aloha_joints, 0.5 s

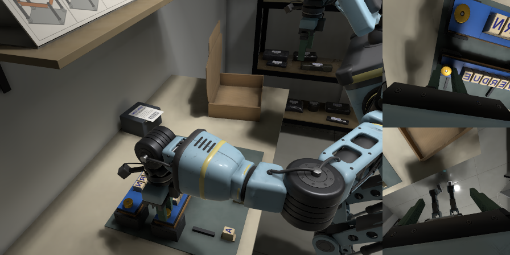R joints 151 34 -81 120 -56 98 -89, 348 -111 276, 0 0 -100, 0 -100 0, 110. L joints 129 75 -96 76 92 -91 -169, 498 588 86, 1 0 -100, 17 -98 0, 25. Torso joints 342. Base. Camera 174 972 694, 43 -69 -58, -87 -49 -4
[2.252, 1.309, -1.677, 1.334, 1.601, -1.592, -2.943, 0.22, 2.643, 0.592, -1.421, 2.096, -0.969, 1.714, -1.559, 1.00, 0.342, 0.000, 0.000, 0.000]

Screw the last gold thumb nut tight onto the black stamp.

[2.248, 1.305, -1.674, 1.327, 1.601, -1.593, -2.904, 0.36, 2.643, 0.591, -1.421, 2.095, -0.969, 1.714, -1.559, 1.00, 0.342, 0.000, 0.000, 0.000]
